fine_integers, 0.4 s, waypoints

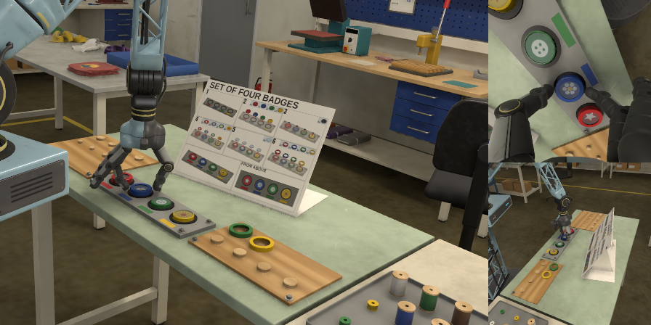R 613 74 34, 0 1 -100, -61 80 0, 59, tips 0 -42 176, 30 115 165, 0 40 178, -30 115 165. Camera -482 -787 615, 83 43 -34, 49 -87 9
61324,7425,3388,-10028,29751,76,5854,0,-4223,17599,3034,11525,16469,0,3961,17785,-3034,11539,16455

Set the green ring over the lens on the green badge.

61336,7431,3961,-10027,29753,80,5969,0,-4290,17603,3034,12464,15681,0,4014,17791,-3034,12483,15735
